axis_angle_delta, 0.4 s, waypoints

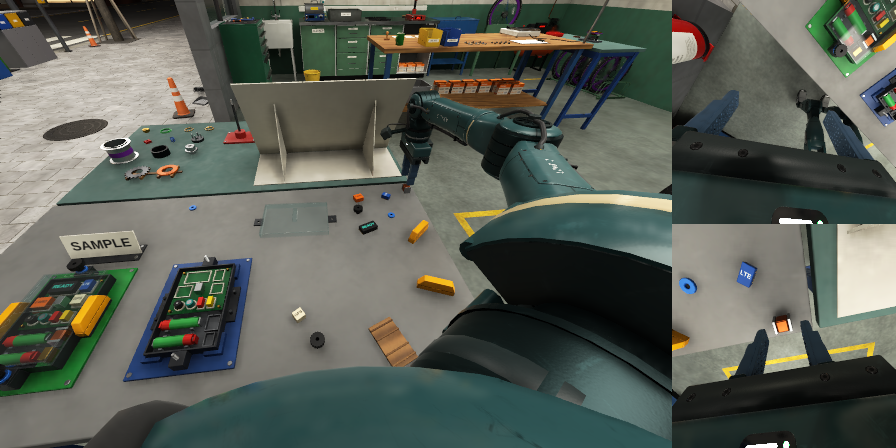R 485 -614 54, 0 0 -100, 86 -50 0, 42. L 421 416 237, 0 0 -100, 0 -100 0, 110. Base. Head -37 44. Camera 95 -49 479, 58 -43 -69, -60 -80 0

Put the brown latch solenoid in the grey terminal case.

right position: -0.3 -0.1 -2.7
left position: 0.0 0.0 0.0
base: 0.0 0.0 0.0
